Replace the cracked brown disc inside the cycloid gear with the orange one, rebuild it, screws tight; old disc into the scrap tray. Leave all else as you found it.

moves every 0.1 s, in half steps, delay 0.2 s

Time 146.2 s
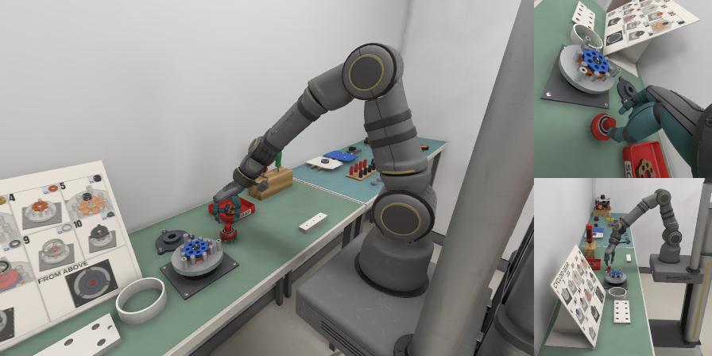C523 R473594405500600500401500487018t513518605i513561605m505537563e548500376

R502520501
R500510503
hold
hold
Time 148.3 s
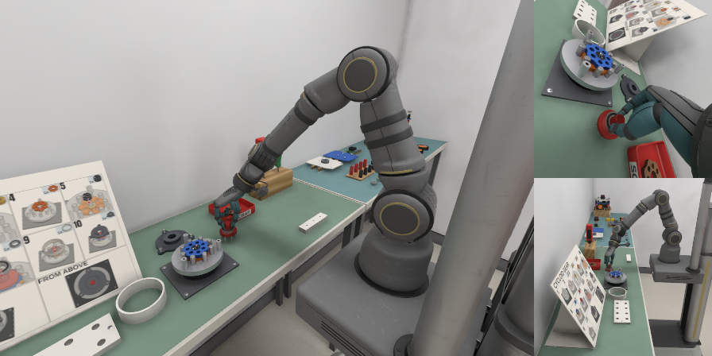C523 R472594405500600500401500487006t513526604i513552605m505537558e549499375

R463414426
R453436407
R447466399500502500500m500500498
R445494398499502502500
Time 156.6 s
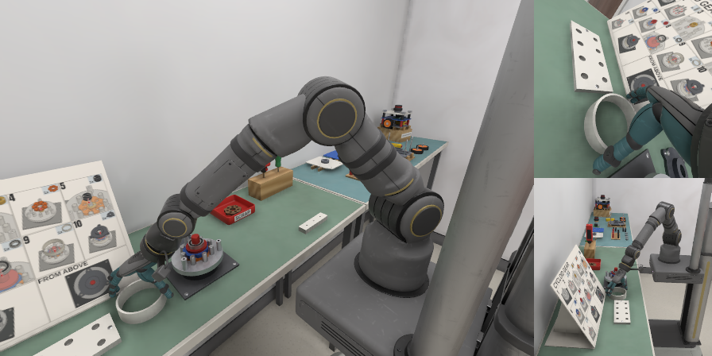C523 R434605351500600500400500508081t513479597i517599599m503600599e525512352

hold
Rt500503502i500496502m500495503
Rt499505502i500497502m500496503
Ri500497502m500496503
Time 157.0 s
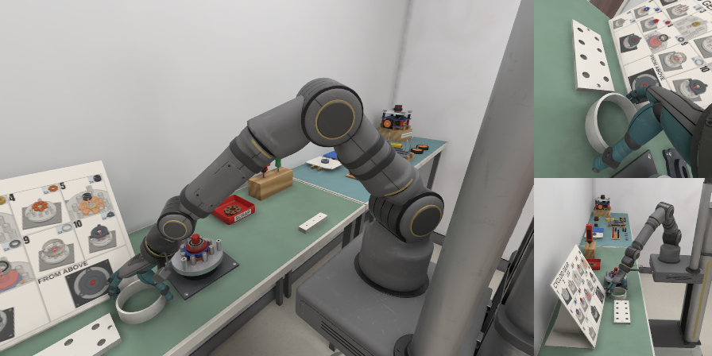C523 R434606351500600500400500507081t513479598i517598598m503599600e524512352

Rt500503502i500497502m500495503
Rm500495503
Ri500497503m500495502
Rt500505503i501496503m500494501
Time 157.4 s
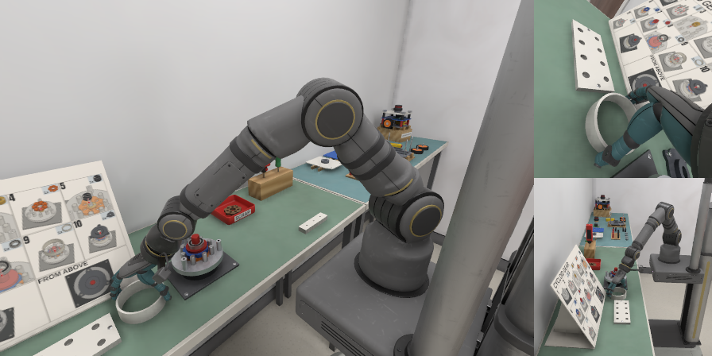C523 R434606351500600500400500507081t513484600i517594601m503593604e524512352

Rt500506502i500495502m500494500
Rt500504502i500498501m500499500
Rt500509503i500495502
Rt500511504m500499501
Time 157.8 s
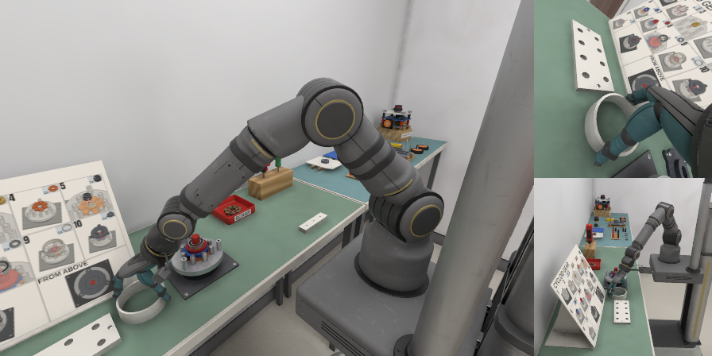C523 R434605351500600500400500507081t513484601i518592603m503588605e524512352

hold
R500492503m500497501
R500478503
R503452505500498500500
R506426508500496500500t501510503i499494502
R516406519500494500500
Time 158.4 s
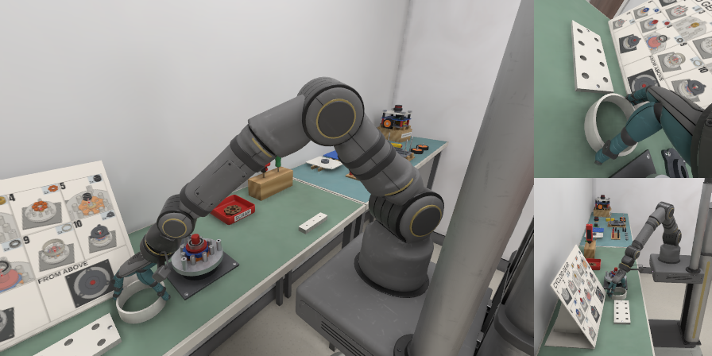C523 R434604351500600500400500507081t513486602i518592603m503589606e525512352

R528398532t501512503i499492502m500496500
R544402550500500500500
R559418566500506500500t500513503i500491503m501495500
R570438578501514498500t499514503i500491503m501494501
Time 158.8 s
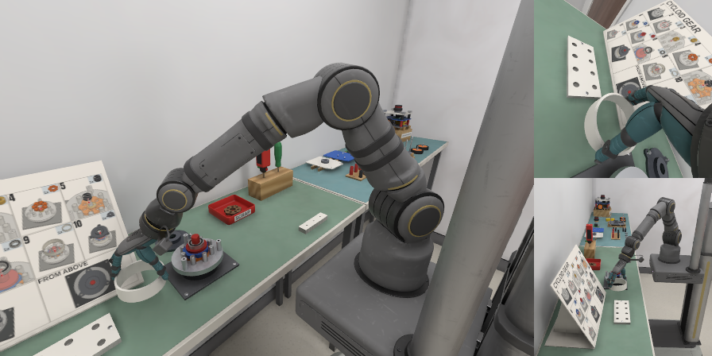C523 R437588354500600500400500504081t513487602i517591603m503589605e535504357

R578454587501522498500
R575472588500528497500
R569490583498530499500
R552510565498526499500
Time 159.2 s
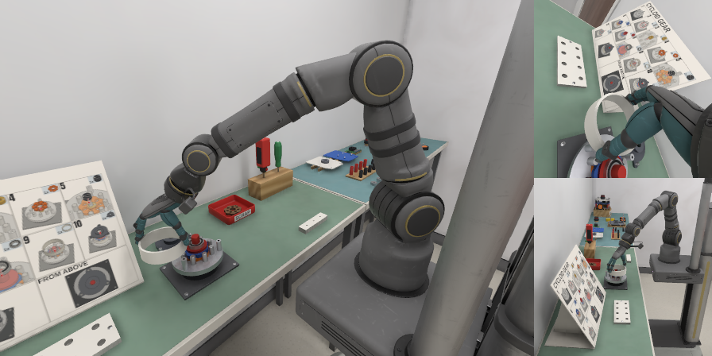C523 R449578367500600501401500513081t513488602i518591603m504589606e548498361

R532528543500518500500
R516538521
R506544508
R502538504
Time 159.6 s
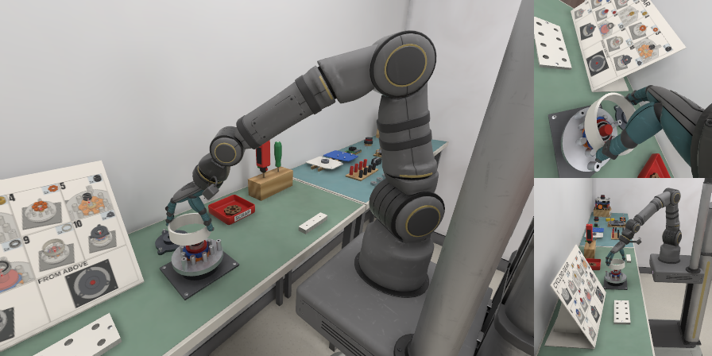C523 R457580377500600500404500526081t513488603i518591603m504589606e552497362

hold
hold
hold
hold
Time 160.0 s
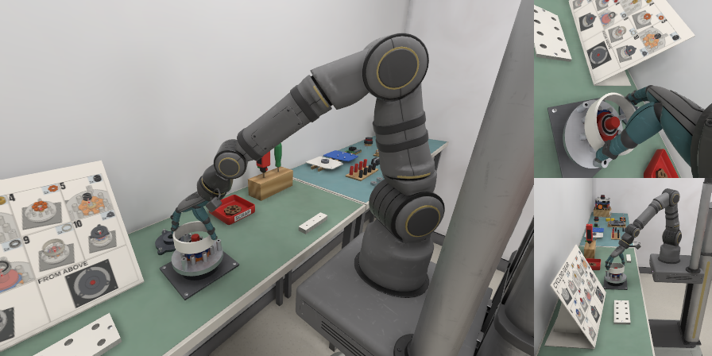C523 R457585377500600500404500527081t513488603i518591603m504589606e549497361

R503502500504500498500
R503506500505500497500
R503512500505500497500
R502516501
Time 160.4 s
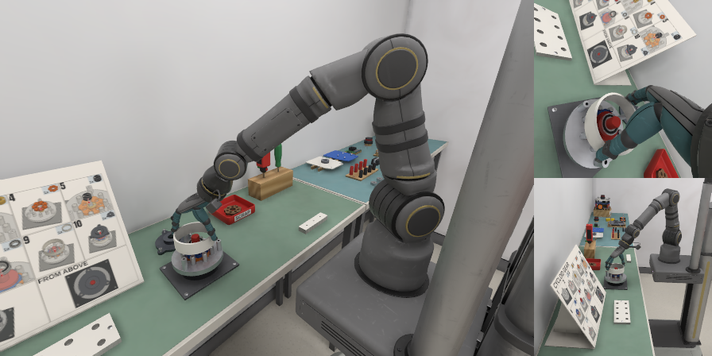C523 R458586377501600502404500527081t513488603i518591603m504589606e549497361

R502514501
R502508501
hold
hold
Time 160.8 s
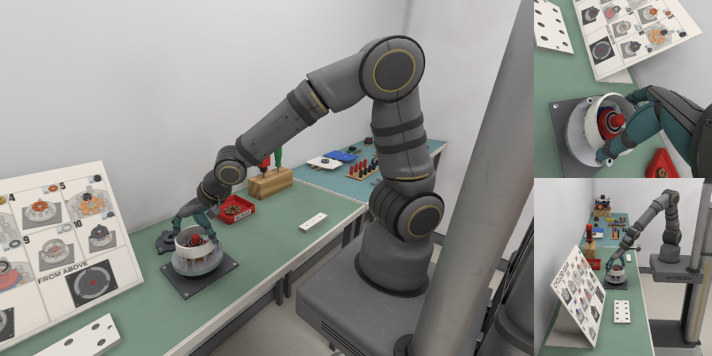C523 R458588377502600503404501527081t513488603i518591603m504589606e548498360

hold
R500508503
R500518503t500512503i499490503m500493501
R502526501
R502528501
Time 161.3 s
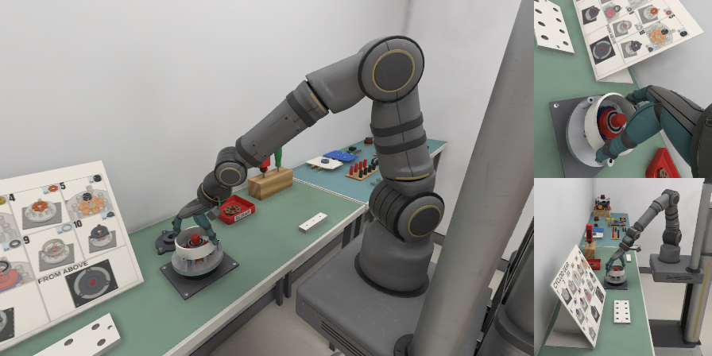C523 R458590377502600503404501527081t513488603i518591603m504589606e547498360

R502522501
R500516503t500510503i500493502m500496500
Rt500504501i500498501m500499500
Rt500500501i500501500m500501500
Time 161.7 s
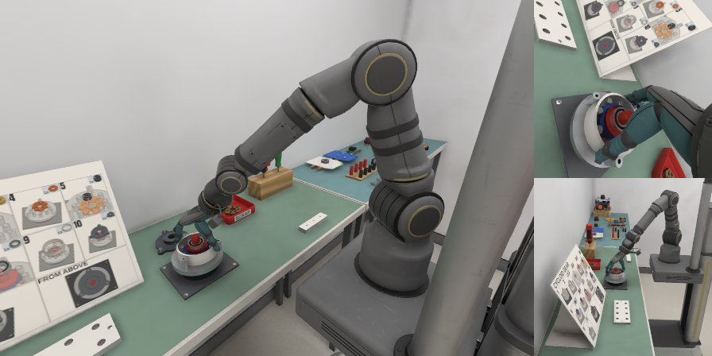C523 R458594377502600503404501527081t513487602i517590604m503588606e544499360

Rt500499500i500501499m500502500
Rt500497499i500501499m500502499
Rt500497499i500503498m500502498
Rt500496498i500506496m500505497
Rt500492495i500512491m500510494
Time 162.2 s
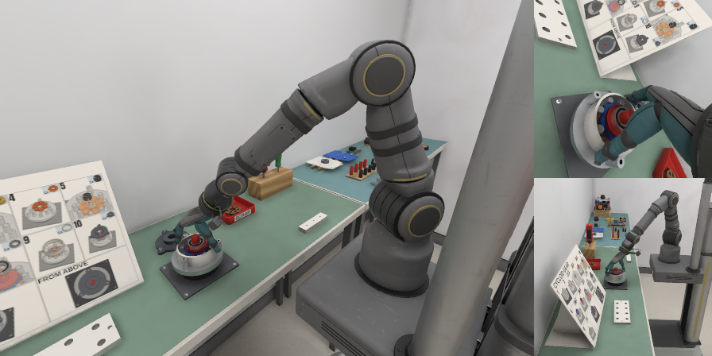C523 R458594377501600503404500527081t513484601i518593603m503590605e544499360

Rt499495496i500512489m500508495
Rt499498498i500506494m500504498
R500496500t500501500i500499500m500501500
R500482500i500496504
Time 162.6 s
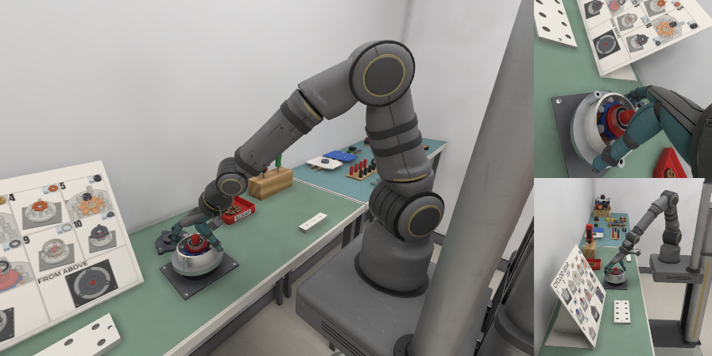C523 R458594377502600503404501527081t513478597i518603595m503599599e544499360

R502464501i500496504
R502448501
R499442504t500502500i500498501m500499500
R488452514499498502500t500503501i500498501m500498501
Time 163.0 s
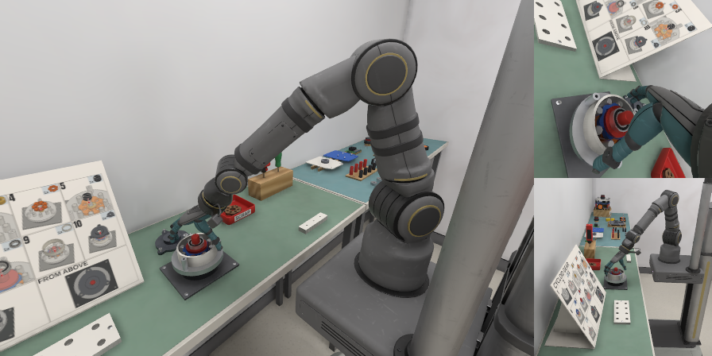C523 R458592377502600503404501527081t513479598i518601597m503600600e546499360

R474468528500496503500t500506503i500496502m500496501
R453486549499492504500t500502502m500497502
R434498568499490504500t500501500m500499500
R421510583498490506500t500498499m500499501
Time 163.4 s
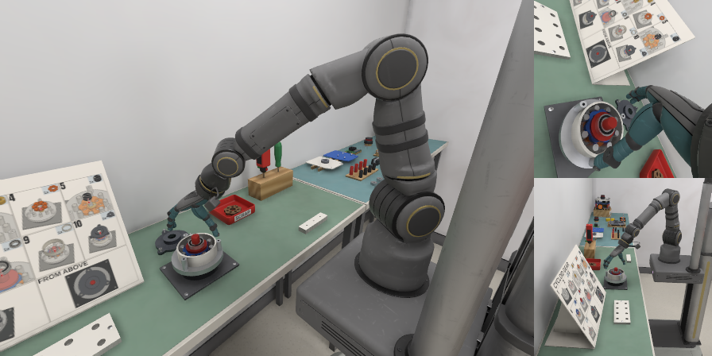C523 R455584380501600503403500526081t513483599i518597599m503597601e547498362

R416524586498492506500t500502501i500497502m500496503
R420540584498494506500
R425554578498496506500t500504502i500496502m500495502
R443556564498498506500t500503502i500496503m500496502
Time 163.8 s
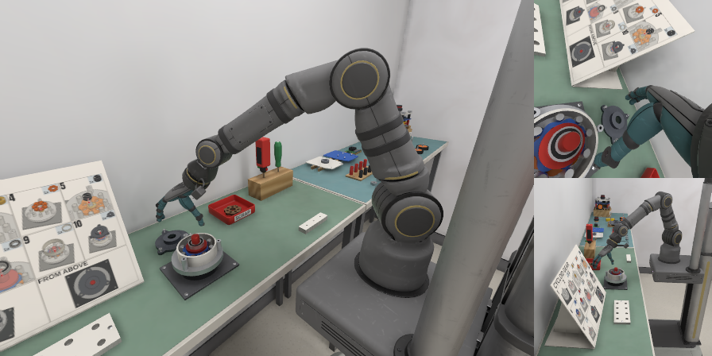C523 R442586393498600502402498520081t513483600i518594601m503594603e535505371

R458548546t500503502
R478530526t500503502m500501500
R491514511500500503500t500505501i500497501m500498500
R499504504t500502501i500499501m500499500
